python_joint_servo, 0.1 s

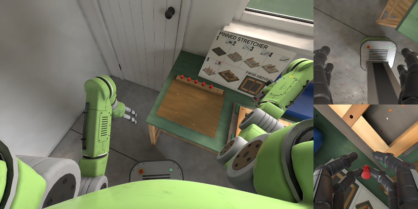R joints 48 22 42 42 130 135 -29, 437 -596 102, 0 1 -100, -35 94 0, 27, tips 19 -22 146, 18 21 147, -18 12 147, -18 -12 147. L joints -7 -57 91 82 110 160 -153, 352 163 146, 0 0 -100, 0 -100 0, 126, tips 18 74 147, 18 -74 147, -18 -74 147, -18 74 147. Torso joints 676. Base. Camera 97 -5 745, 48 -2 -88, -5 -100 0
right.servo_j([0.845, 0.387, 0.729, 0.736, 2.274, 2.351, -0.507])
right.gripper.move(0.027)
right.move_thumb(0.019, -0.022, 0.146)
right.move_index(0.018, 0.021, 0.147)
right.move_middle(-0.018, 0.012, 0.147)
right.move_ring(-0.018, -0.012, 0.147)
left.servo_j([-0.122, -0.991, 1.594, 1.437, 1.918, 2.785, -2.673])
left.gripper.move(0.126)
left.move_thumb(0.018, 0.074, 0.147)
left.move_index(0.018, -0.074, 0.147)
left.move_middle(-0.018, -0.074, 0.147)
left.move_ring(-0.018, 0.074, 0.147)
torso.move(0.676)
base.move(0.000, 0.000, 0.000)

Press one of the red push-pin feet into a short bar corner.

right.servo_j([0.922, 0.426, 0.686, 0.736, 2.281, 2.337, -0.414])
right.move_index(0.018, 0.022, 0.147)
right.move_middle(-0.018, 0.001, 0.143)
right.move_ring(-0.018, -0.001, 0.143)
